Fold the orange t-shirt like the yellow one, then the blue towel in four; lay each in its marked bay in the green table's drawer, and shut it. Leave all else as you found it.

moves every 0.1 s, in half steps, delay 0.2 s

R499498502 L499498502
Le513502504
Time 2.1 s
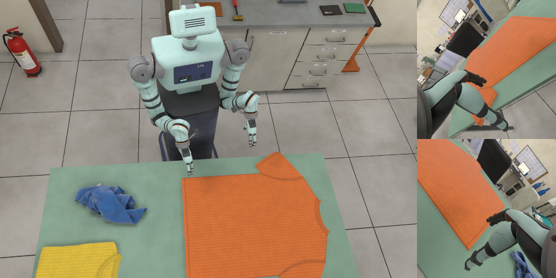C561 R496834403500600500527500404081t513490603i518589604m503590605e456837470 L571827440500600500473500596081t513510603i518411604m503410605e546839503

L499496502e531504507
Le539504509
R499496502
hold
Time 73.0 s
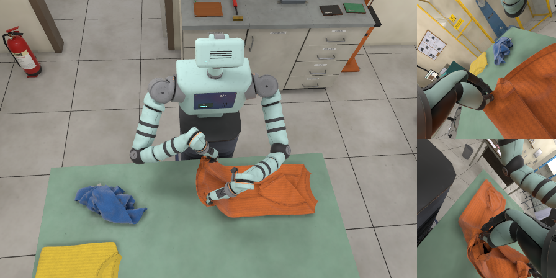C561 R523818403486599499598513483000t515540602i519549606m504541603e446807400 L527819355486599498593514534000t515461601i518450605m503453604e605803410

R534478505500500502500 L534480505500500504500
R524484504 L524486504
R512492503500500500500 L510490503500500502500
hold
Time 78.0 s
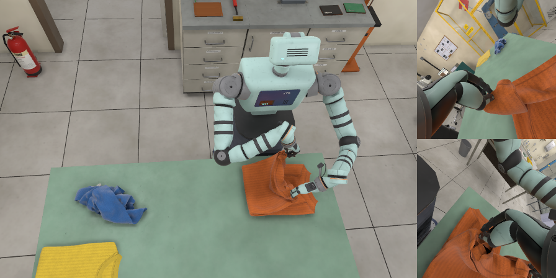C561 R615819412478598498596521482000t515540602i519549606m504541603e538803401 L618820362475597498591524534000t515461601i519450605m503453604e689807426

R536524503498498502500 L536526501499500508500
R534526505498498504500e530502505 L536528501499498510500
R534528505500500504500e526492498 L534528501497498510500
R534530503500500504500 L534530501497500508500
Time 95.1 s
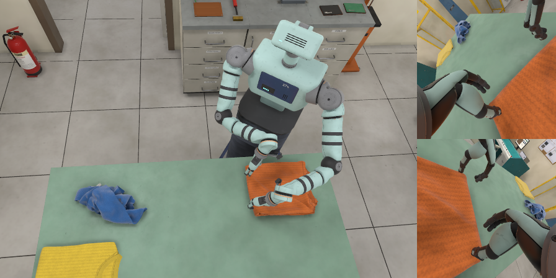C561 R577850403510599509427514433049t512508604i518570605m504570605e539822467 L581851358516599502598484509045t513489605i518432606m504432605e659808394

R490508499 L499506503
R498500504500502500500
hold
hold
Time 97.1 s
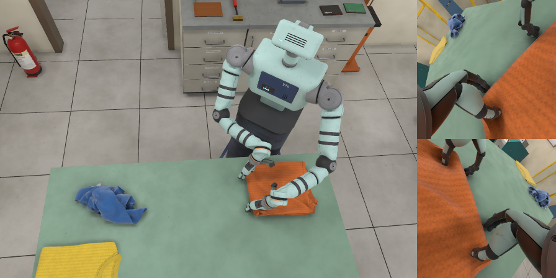C561 R573863403513599510422517440050t513507604i518570605m504570605e537823469 L580863358517599502598483510045t513490605i517432605m504432605e656812397

Ri500500501m500500501 Lt500499499m500501500
Rt500502500i500498500m500499500
R502506503502500496500t500509499i500494499m500497499 L503504501501500497500i501500500
R502506503504500495500t501520497i500487498m500494499 L504504502500500496500t500496500i500502500m500501500
R503506505504502495500t502532492i500478496m500489498 L504504502499500494500t500488499i500507499m500503499
R503504505504502495500i500480496m500489498 L505504501500500493500t501479497i500514498m500507499
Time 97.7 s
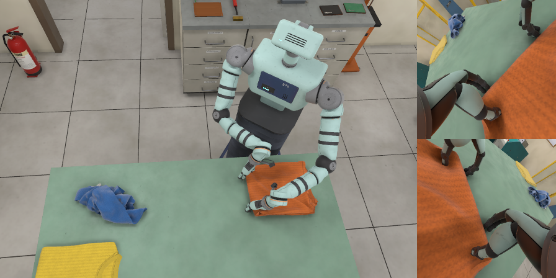C561 R573863403514598510422517440040t513514604i517566605m504567604e537823469 L580863358517598502598483510044t513490604i518432605m504433605e656812397

R503502505t499493502i500504502m500502502 Lt503468491i500523495m500511497
R502500503502500496500t499489504i500507503m500503502 L504502502501500495500t503469489i500521494m500512497
R504500502504500495500t499484504i500509503m500501502 L504500502500500493500t503475489i499517494m500511497
R503502505504502495500t499488502i501506501 Lt502485494i499513496m500509499
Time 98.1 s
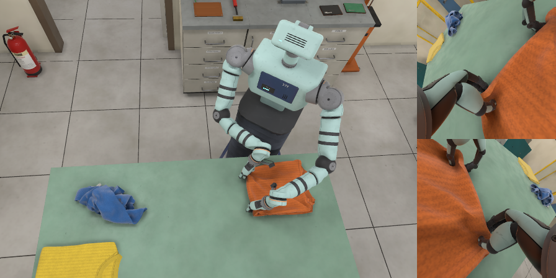C561 R574863403517598512422521441021t513525603i517556604m504561604e537823469 L581863358521598502597479510007t514466600i518449602m504443603e655811397

R503502505504502495500t500494501i501505501m500501501 L504500502500500496500t501491497i499509498m500504500
R505504504504500495500t500502501i500500501m500496501 L504500502500500493500t501490496i500510498m500505500
R505504504504500495500t501516497i500493499m500497499 L505500501500500493500t500491497i500509498m500504500
R506506506504502495500t503529490i499484495m500492497e495498499 L505502501501500495500t501487495i500512496m500506499
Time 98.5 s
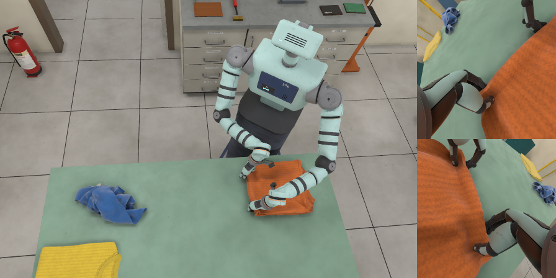C561 R574863403520597515422525442030t512517605i518559605m504560605e538823469 L582863358525597502596475509005t514465601i517449603m503447603e654810396

R506506506504502495500t505539481i499475490m500488495 L505502501501500495500i500511496
R502500503504500495500m500489496 L505500501500500496500t503477488i499518492m501509496
R502500503502500496500t504526486 L505502501500500496500t503476488i499519492m501509497
R503500505502502496500t503526486i497481492m500492498 L505502501500500493500t503474485i497520491m500511496
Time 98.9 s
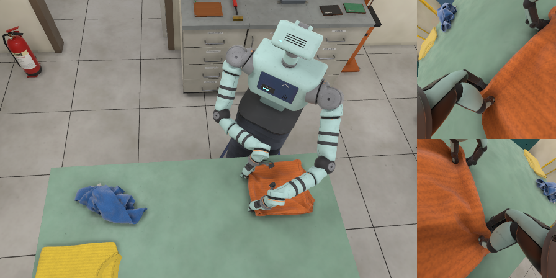C561 R575863404523596517423529443004t514534601i519550603m503552603e537823469 L582863358528596503595471509003t515465601i520451604m503449604e654810395

R505500504502502496500t503526485i497480491 Lt502472484
R504502502502500496500t503527484i496479490m500490497 L505502501500500496500i495520490m500512495
R502500503502500496500t503528483i497478489m501490496 L505502501500500496500t503471483i498522489
R502500503i499477489m501490496 Lm501512495
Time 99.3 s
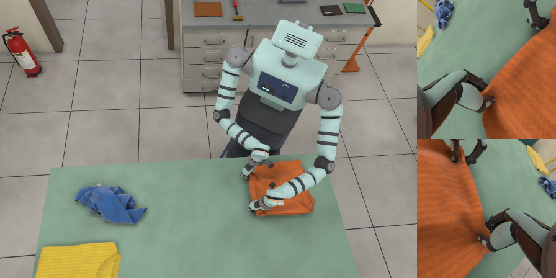C561 R576863404526595519423532444004t514535601i517550604m503551603e538823469 L583863358532595503594468509002t514465602i518451604m503450604e653809395

R502502503502500496500t504529483m501490496 L505502501501500497500i498523489
hold
Ri498476489 L503502501499500498500t504471482i499523488m501513494
Lt504470482i498523488m502513494
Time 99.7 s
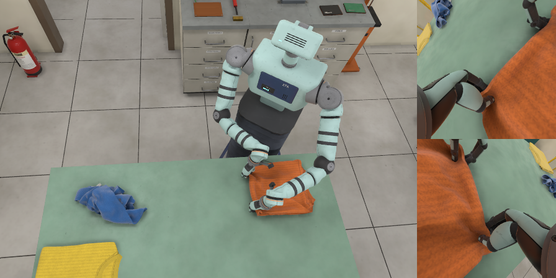C561 R576863405528594520424534445003t514534602i518550604m503550604e538823469 L583863359533594504594466509002t514465602i518452605m502450605e653809395

Rt504530482m500489495
R502502503i498476488
Rt504531481
hold
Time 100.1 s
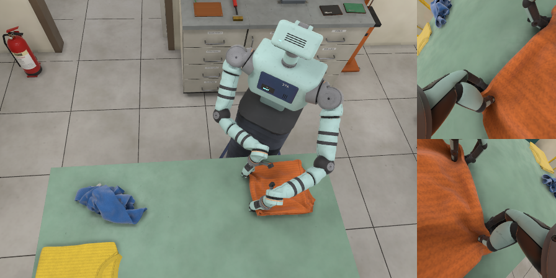C561 R576863405528594520424534445003t514534602i518549605m502550604e538823469 L583863358534594503594466509002t514466602i518452605m504450605e652808395

L504502502
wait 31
R502490503498500504500 L501492502499500503500
R502478503497500506500 L498480501500500507500
R502472503495498507500i499475487 L498472501501498509500
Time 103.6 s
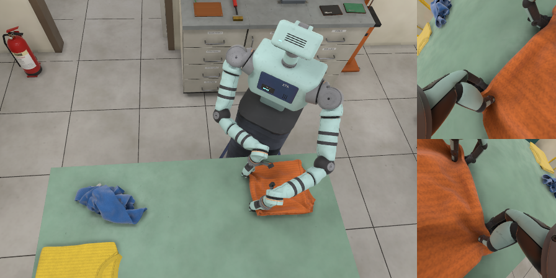C561 R576862405527594519424533445003t514534602i517550605m502549604e538823469 L583862358533594503594467509002t514466602i518452605m505450605e653808395

R503468505493498508500t504532481m502490495 L497466502499498510500
R501464506493498508500 L495462503497500511500i498524488
R500460504494498510500m501489495 L497462502499500510500
R502458503493498511500e510496494 L499460503500498512500t504469481
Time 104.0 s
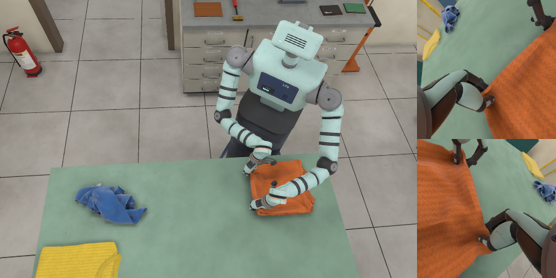C561 R576856405521597515423526442003t514534603i518550605m504549604e539824469 L582856358525597502596475510002t514466602i518452605m505450605e657808394

R502458503491496512500e500490488 L499456503499498514500i499524487m499513494
R499456503493496511500i498474486e494486485 L500454500499496514500i499524487
R497454502492494509500e497490488 L500452500498492513500
R493452500490492510500e493488488 L501450502496492514500i499525487
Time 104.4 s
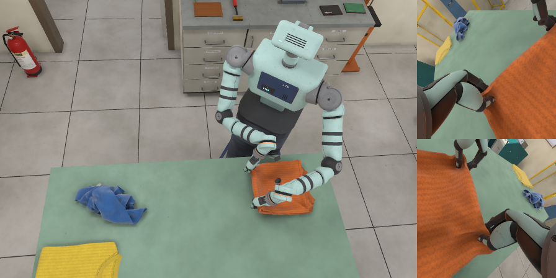C561 R576847405512599509422515439002t514535603i518550605m502549604e540822467 L582847358515599502598484512002t514466602i517452605m502451605e661806393

R490450499490492510500t504532480e471466473 L503448501497492515500t505468481
R487448498491494512500e435424448 L503446498497492515500
R485446497491494512500e431410445 L502444496497490515500m503514493
R479446496493492511500e448420458 L503446498497488515500
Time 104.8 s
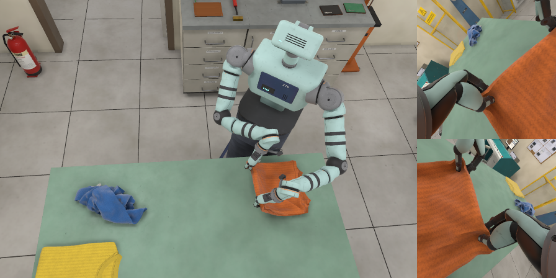C561 R574836403503600502425504434002t514535603i518550605m502549604e533814461 L582836357504600500598496519002t513466603i517452605m501451605e667804393

R482446497492492509500i498473486e460428468 L504444500497488515500t505468480
R482444497490492510500e465426472 L504442500496486516500i498526486
R482442497490492510500m502488494e468424477 L505440501495484515500
R482444497490492510500e471426482 L505440501495482515500
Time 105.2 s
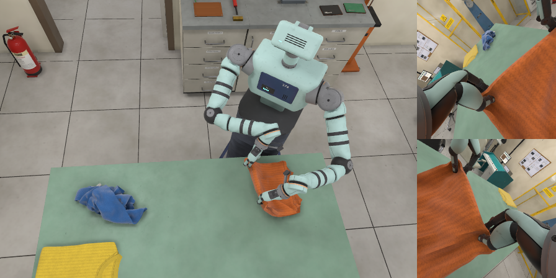C561 R570825402495600494430492429002t514535603i518550606m502549604e523796453 L583824356492600497596509528002t514465603i518451605m505450606e672803393

R481444495489492509500e472428488 L505440501493482516500
R479446491489490509500e475430493 L506442503493484516500
R479446491490490510500e477434497 L506442503495484515500
R480448493490492510500e479442500 L507444505495480515500
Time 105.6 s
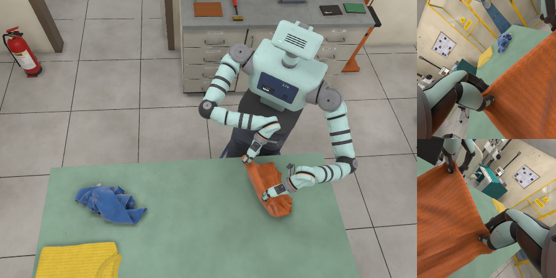C561 R566813399488598485436481426002t514535603i517551606m502549604e516779450 L584811356481598490589521540002t514465603i518452606m505450606e676801393

R478448494491492508500e480450505 L506444506492478514500
R477450492491492508500e480468509 L505444509491478512500
R479452491489492509500e483486510 L504446511493478511500
R479452491488494507500 L504448511493478511500
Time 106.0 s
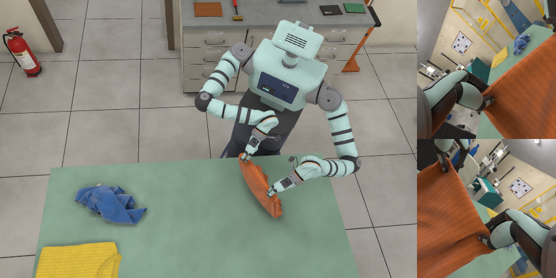C561 R561802396482596477442471424002t514536602i517551606m502549604e512768451 L585799356473595481579533552002t514465603i518452605m505450606e678799393

R479456491490494506500 L504454511492478509500
R478458490491492508500 L504460511492480509500e488502495
R479460491491492508500 L503464512492480507500e484504496
R479462491490494506500 L503466512492480507500e483498494
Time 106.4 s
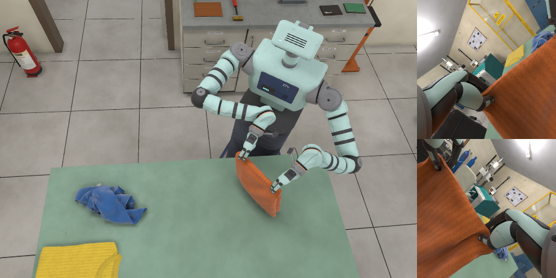C561 R556792393479592468449462423002t515536602i517551606m502549605e508766453 L586789358470591471566542562002t513465603i518452605m505450606e677798392

R481464490490496506500 L502468515492482507500t505468480
R481468490491498505500 L503474517493482504500
R482468489491496505500 L504476514495482503500
R485472490491496505500 L503478512495484503500
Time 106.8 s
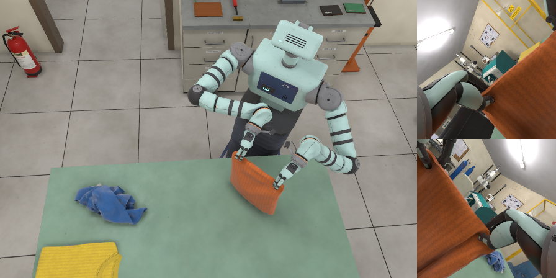C561 R551785390476589461453454424002t515536602i517551606m502550605e505764455 L587783360471588462554548569002t513465603i518452605m505450606e674797391

R486476492491498505500 L501482513495486503500
R486476492493498504500 L502484515495488503500
R487478494495498503500 L503486512497490502500
R492486498 L501490509498494501500
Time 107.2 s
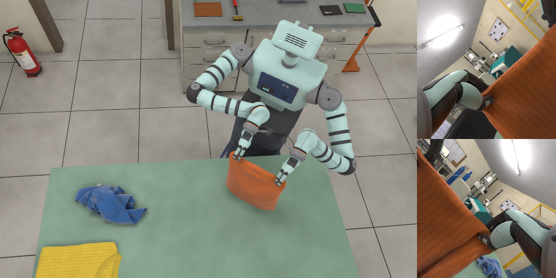C561 R548780387474586456457449426002t515536602i517551606m502550605e503763457 L588779362473585456545552573002t513465603i518452605m505450606e670797390

Ri499471485
R501496502498500501500
hold
R500498504m502487494
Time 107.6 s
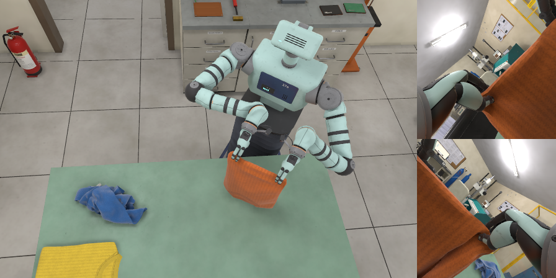C561 R547778386473585455458447426002t515536602i517551606m502550605e502762457 L588778363474585454543553573002t513465603i518452605m505450606e669797390

hold
B500500503
B498500512
B496500525
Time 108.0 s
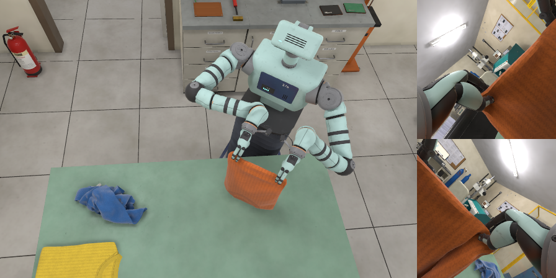C561 R547778386473585454458447426002t515536602i517551606m501549605e502762457 L588778363474585454542553574002t513465603i518452605m505450606e669797390

B495500537
B493500548
B492500558
Rt503531480 B491500565
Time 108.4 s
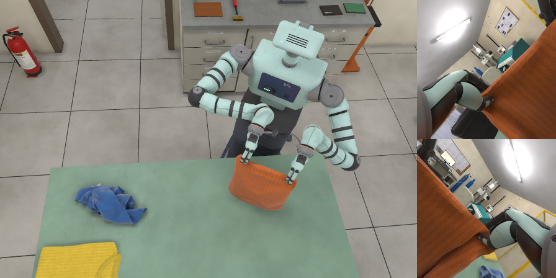C561 R561778382479585452466447422001t515536602i517551606m501549605e508762448 L604778363479585452534553578002t512465602i518452605m505450606e682797399

B490500570
B489500572
B490499573
B490499571
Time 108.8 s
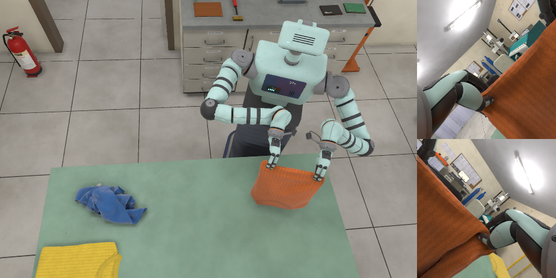C561 R588778378489585448484447417001t516536602i517551606m501549605e523762431 L634778369489585448517553583001t512465602i518452605m505449606e703797420

B490500566
B492500559
B493500550
B494500539
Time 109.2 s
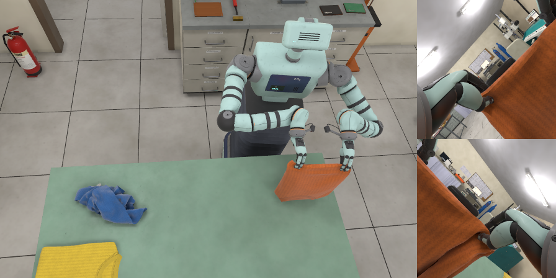C561 R615778381500585447501447415001t516536602i517551606m501548605e540762419 L662778381500585447499553585001t511465602i518452605m505449606e718797445

B496500527
B498500515
hold
hold
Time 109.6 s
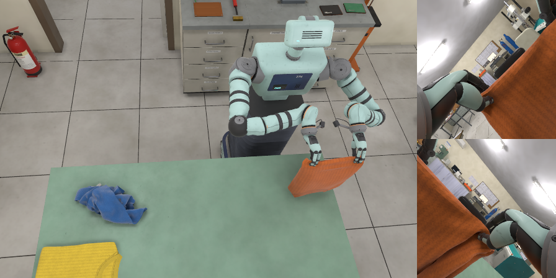C561 R626778383505585447509447416001t516536602i517551606m501548605e548762415 L673778388505585447492553585001t511465602i518452605m505449606e723797457

hold
hold
hold
hold
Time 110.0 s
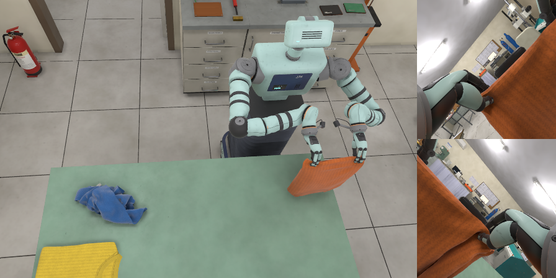C561 R626778383505585447509447416001t516536602i517551606m501548605e548762415 L673778388505585448492553585001t511465602i518452605m506449606e723797457

hold
hold
hold
hold
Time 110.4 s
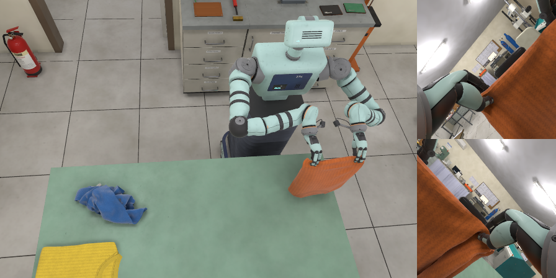C561 R626778383505585447509447416001t516536602i517551606m501548605e548762415 L673778388505585448492553585001t511465602i518452605m506449606e723797457

hold
hold
hold
hold
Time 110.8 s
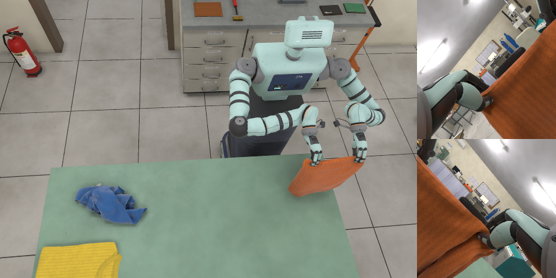C561 R626778383505585447509447416001t516536602i517551606m501548605e548762415 L673778388505585448492553585001t511465602i518452605m506449606e723797457

hold
hold
hold
hold
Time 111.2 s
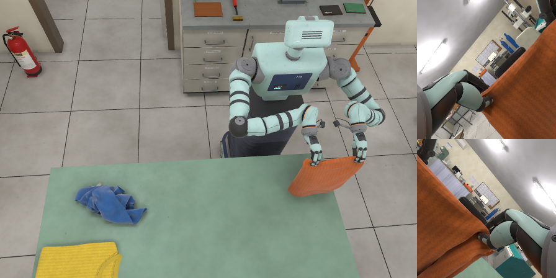C561 R626778383505585447509447416001t516536602i517551606m501548605e548762415 L673778388505585448492553585001t511465602i518452605m506449606e723797457

hold
hold
hold
hold
hold
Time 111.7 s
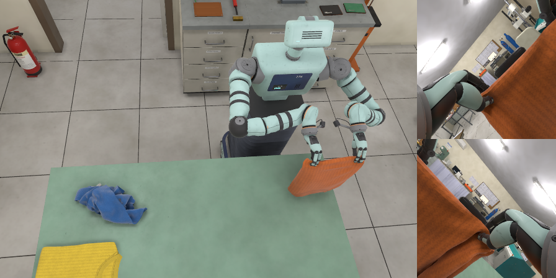C561 R626778383505585447509447416001t516536602i517551606m501548605e548762415 L673778388505585448492553585001t511465602i518452605m506449606e723797457

hold
hold
hold
R495498489500500502500 L495496489
R494498477500500504500 L494498477
